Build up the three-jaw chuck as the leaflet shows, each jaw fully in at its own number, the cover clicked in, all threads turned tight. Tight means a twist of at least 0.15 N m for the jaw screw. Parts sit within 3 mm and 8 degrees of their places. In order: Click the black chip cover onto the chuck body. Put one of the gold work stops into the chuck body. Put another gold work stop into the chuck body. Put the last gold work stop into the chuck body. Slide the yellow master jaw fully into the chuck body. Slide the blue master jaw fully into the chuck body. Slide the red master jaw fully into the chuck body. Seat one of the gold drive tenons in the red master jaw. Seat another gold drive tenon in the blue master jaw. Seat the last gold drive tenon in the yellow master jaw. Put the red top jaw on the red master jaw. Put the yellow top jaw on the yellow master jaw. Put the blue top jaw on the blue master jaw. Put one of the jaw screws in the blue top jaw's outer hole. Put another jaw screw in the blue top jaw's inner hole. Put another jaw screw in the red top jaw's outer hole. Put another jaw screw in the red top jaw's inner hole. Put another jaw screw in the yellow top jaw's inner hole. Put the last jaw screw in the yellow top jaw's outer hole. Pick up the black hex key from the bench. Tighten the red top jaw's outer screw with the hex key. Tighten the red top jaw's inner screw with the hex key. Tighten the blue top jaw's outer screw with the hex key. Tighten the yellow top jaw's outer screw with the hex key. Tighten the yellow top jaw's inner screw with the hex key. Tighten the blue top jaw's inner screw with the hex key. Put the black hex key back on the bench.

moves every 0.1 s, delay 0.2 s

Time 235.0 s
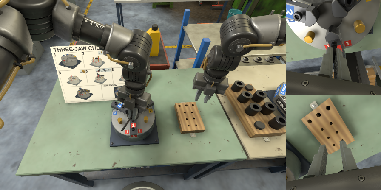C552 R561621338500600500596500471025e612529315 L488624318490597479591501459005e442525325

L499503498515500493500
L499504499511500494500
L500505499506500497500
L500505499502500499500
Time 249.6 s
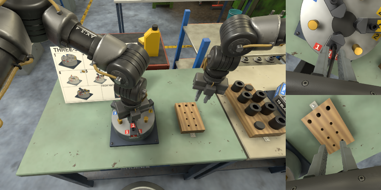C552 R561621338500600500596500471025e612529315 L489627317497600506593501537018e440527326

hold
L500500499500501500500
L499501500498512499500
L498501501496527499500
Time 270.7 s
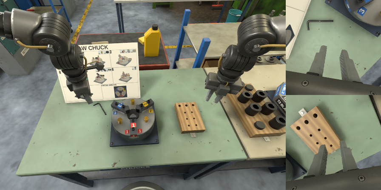C552 R572620338500600500596500471025e620527308 L439620337501600501541500409027e389521313

L497500500
L500500500
hold
hold
hold
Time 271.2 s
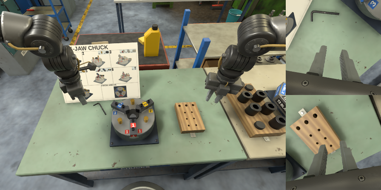C552 R572620338500600500596500471025e620527308 L435620337500600500545500411027e387522312

B500500502
B500500511
B500500526
L498500499 B500500543
R497499500 B500500557
B500500566
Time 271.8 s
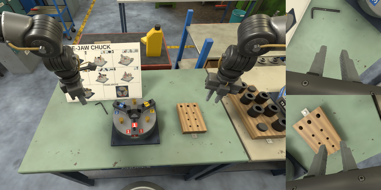C552 R572620338500600500596500471025e617527311 L435620337500600500545500411027e385522310

R497499500 B500500573
L499500499 B500500575
L500499499 B500500573
R501500500 B500500565
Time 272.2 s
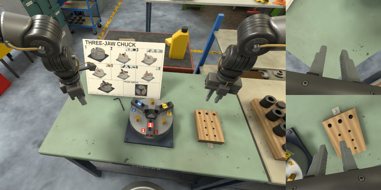C552 R572620338500600500596500471025e620527308 L435620336500600500545500411027e387522312

B500500555
L501500500 B500500541
R502500499 B500500525
L503499500
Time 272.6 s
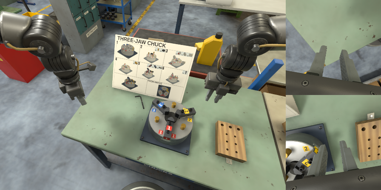C552 R572620338500600500596500471025e619527310 L435620336500600500545500411027e386522310

R503500499 L504499501
hold
hold
hold
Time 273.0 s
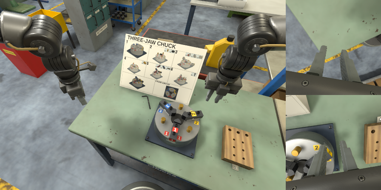C552 R572620338500600500596500471025e620527309 L436620337500600501545500411027e387522312

hold
R495500506500499500504
R491501512500498500500
R483502520500496500500
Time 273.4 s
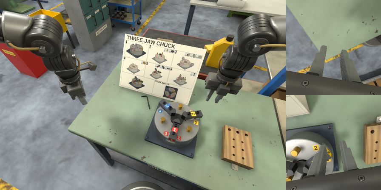C552 R572620338500600500596500471025e620527309 L436620337500600500545500411027e388522312

R476503526500494500500
R465506530500492500500
R457511531500491500500
R451517527500490500500
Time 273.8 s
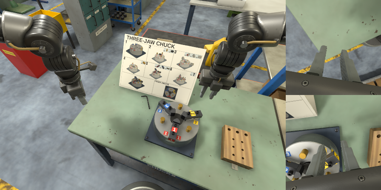C552 R565621346500600500597500477029e609528316 L436620337500600500545500411027e387522312

R450520522500490500500
R449523515501490500500e448514520
R448526509501491500500
R448527506501491500500
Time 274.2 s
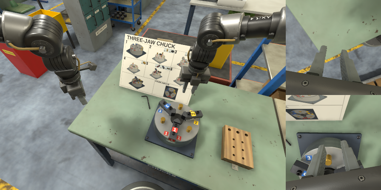C552 R547628356500600499600500490029e589533325 L436620337500600500545500411027e388522312

R449528505500491500500
R449527505500491500500
R450527504501491500500
R455524504501492500500
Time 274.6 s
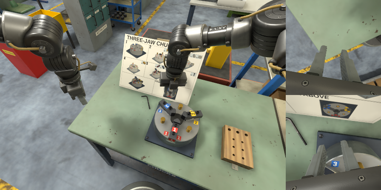C552 R527638358501600499600499502029e569541330 L436620337500600500545500411027e388522312

R462520503501493501500
R471515503500495501500
R480511502500496500500
R489506501
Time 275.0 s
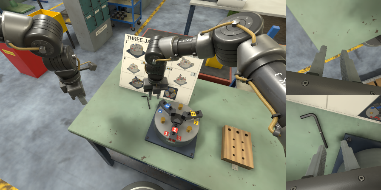C552 R510647360501600500599500513029e553549329 L436620337500600500545500411027e388522312

hold
R500500500
hold
hold
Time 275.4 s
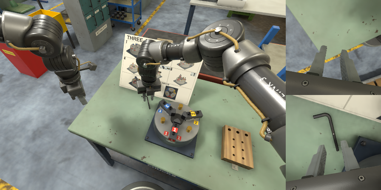C552 R506649360501600500599499515029e549550329 L436620337500600500545500411027e388522312

R501504500
R501508499501500501500
R502513499
R502515499
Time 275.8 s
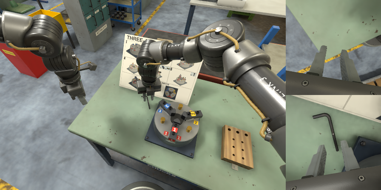C552 R506650360501600500599499515029e550551329 L436620337500600500545500411027e387522312

R502517500
R501518499500500501500
R501515500
R501510500
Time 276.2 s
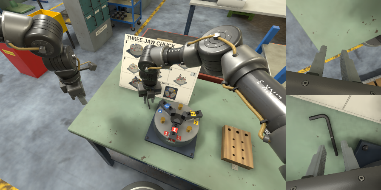C552 R507655360500600500599500515029e550555329 L436620337500600500545500411027e387522312

R501505500
hold
R500500500
R500500500500500500470
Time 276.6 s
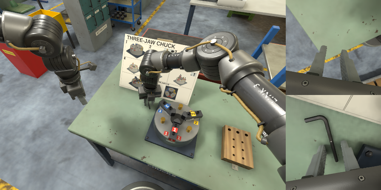C552 R507660360499600500599501515029e550558329 L436620337500600500545500411027e387522312

hold
hold
hold
hold
hold
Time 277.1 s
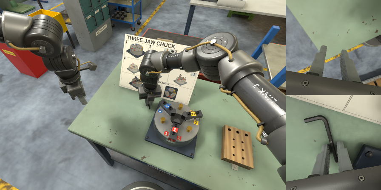C552 R507660360499600500599501515008e550558329 L436620337500600500545500411027e388522312

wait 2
R500494499 L502499501501495500503
R500489499500497499500 L504498502502489501500
R501484499501491497500 L507496503503482502500
R502482497502483494500e489478500 L509495504504476503500
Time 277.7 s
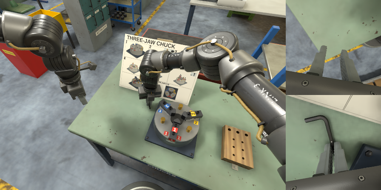C552 R507658360500600501599500516005e551557329 L436620337500600502551501414029e388522312

R503479497503474492500e486472497 L511493506505469505500
R503476496504468490500e485470497 L512492507505464506500
R503476496505466490500e492477498 L513492507505461507500
R504475497506466490500 L514491506504460507500
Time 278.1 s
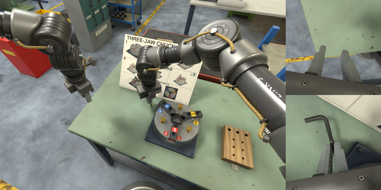C552 R508650359508600506589490545005e546547328 L440617339492600506579510439030e396520316

R503476498507467491500 L514492505503460508500e544486510
R503476498509466492500 L514492505502460509500e546487508
R501476498509467494500e509477498 L513491504501460509500e546485505
R501475498510466495500e514478499 L514491503500460509500e544491505
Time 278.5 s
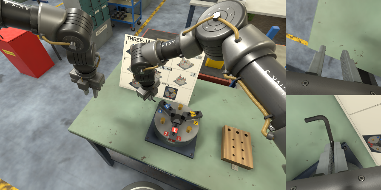C552 R509643358515597518563477574005e545540327 L445615341481598504596519481030e406518319

R500475498510467496500 L514491503498460508500e542492503
R499475498511467497500 L515491503497460508500e540498503
R498475498511467498500 L515491503496460508500e539500502
R497476497511466499500 L515492502495460507500e536504503
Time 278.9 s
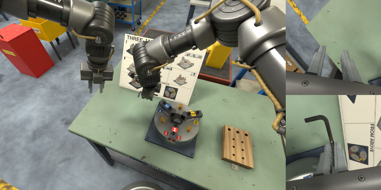C552 R509633357508593537523462590005e548530327 L450612343472595490590530532030e424513321

R497475497511466501500 L517492502494460506500e533506502
R497475496510466502500 L518491502494460506500e530508502
R497475495510466504500 L519491502493460505500e528510502
R496475494510466505500e567507498 L519491503492461504500e521511501
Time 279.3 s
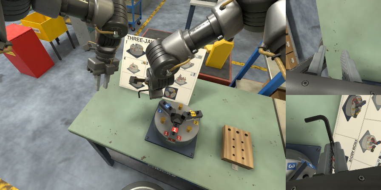C552 R508622356486585551478447582005e562519325 L457608344476591465552542574030e441515322

R495475494510467506500e575518496 L519491503492461502500e513512503
R495476494509467507500e573521492 L521491504491460501500e502510503
R493480495507469507500 L521491504491460500500e488508504
R491485497506472507500 L520491505491461499500e474510506
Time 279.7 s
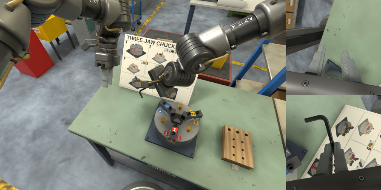C552 R506613354458576549450435558005e587523323 L464604345496585448507552585030e446519323

R488496501504481505500 L520491505492461497500e458513507
R488506505 L520491506492460496500e444517506
R489511505 L521491508492460495500e432525504
R492508505 L521492509493460495500e428532500
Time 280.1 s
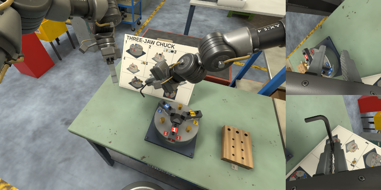C552 R502610354441570540442429539005e598529321 L473601347526579444466562571030e432524325

L522497506495466495500
R499501500 L523502501496472495500
R501500499 L523510495498483496500
L521516492
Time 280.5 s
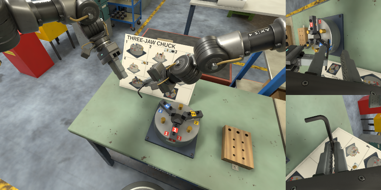C552 R501612355441570540442429539005e597531322 L482600350554572457443569544030e410537325

L517517491
L513515492
L509511494
L506508495
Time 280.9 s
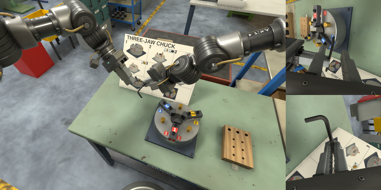C552 R501612355441570540442429539005e596531322 L488606347558571460442571540030e406546325

L503504497
L502502498500499500500
hold
L500500500
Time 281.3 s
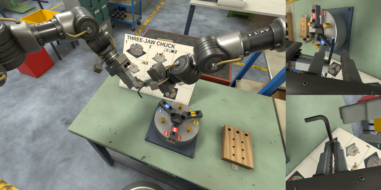C552 R501612355441570540442429539005e596531322 L490608345559571460442571540030e407548325

hold
L500501499
L503503497
L506506496500500501500
L508509494499499502500
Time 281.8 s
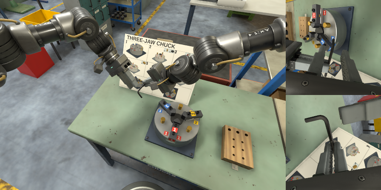C552 R501612355441570540442429539005e596531322 L490608345559571461441571540030e407548325

L509511493
L510512493
L509509494
L506507495
